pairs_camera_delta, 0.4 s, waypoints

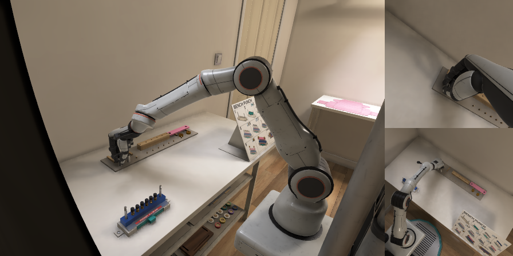R -323 139 1015, -13 88 45, -76 -38 53, 3, tips 22 53 176, 33 76 178, 9 79 178, -14 57 88, -30 57 79. Base. Camera 1406, 7 -91 -41

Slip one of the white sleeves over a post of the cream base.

position x=+0 y=-6 z=-2 rotation rx=-0.3 ry=+0.7 rz=-0.3 grip=-3 thumb thumb_x=-1 thumb_y=+7 thumb_z=-2 index index_x=-1 index_y=-3 index_z=-1 middle middle_x=+0 middle_y=-4 middle_z=-2 ring ring_x=+0 ring_y=+1 ring_z=-6 little little_x=+0 little_y=+2 little_z=-4 | base forward=+0 left=+0 turn_left=+0.0
